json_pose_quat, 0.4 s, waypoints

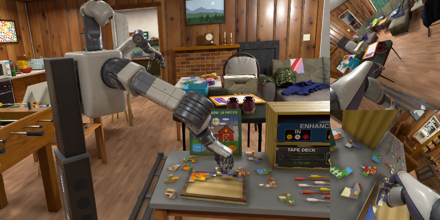R 416 -409 52, 1 -2 -100, 64 -77 2, 3, tips 15 38 125, 24 55 126, 6 55 126, -10 42 60, -21 40 54. L 551 295 446, 0 0 -100, -100 0 0, 96, tips 15 12 123, 21 -106 124, 4 -106 125, -13 -107 122, -28 -104 102. Base. Camera -388 -1172 611, 54 80 -25, 82 -57 -6
{"right": {"position": [0.416, -0.409, 0.052], "rotation": [0.012, 0.941, 0.339, 0.001], "gripper": 0.003, "thumb": [0.015, 0.038, 0.125], "index": [0.024, 0.055, 0.126], "middle": [0.006, 0.055, 0.126], "ring": [-0.010, 0.042, 0.060], "little": [-0.021, 0.040, 0.054]}, "left": {"position": [0.551, 0.295, 0.446], "rotation": [0.000, 0.707, -0.707, 0.000], "gripper": 0.096, "thumb": [0.015, 0.012, 0.123], "index": [0.021, -0.106, 0.124], "middle": [0.004, -0.106, 0.125], "ring": [-0.013, -0.107, 0.122], "little": [-0.028, -0.104, 0.102]}, "base": [0.000, 0.000, 0.000]}

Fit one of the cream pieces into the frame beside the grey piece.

{"right": {"position": [0.416, -0.409, 0.048], "rotation": [0.013, 0.941, 0.339, 0.001], "gripper": 0.000, "thumb": [0.016, 0.045, 0.123], "index": [0.023, 0.050, 0.124], "middle": [0.006, 0.051, 0.124], "little": [-0.021, 0.040, 0.055]}, "left": {"position": [0.551, 0.296, 0.446]}}
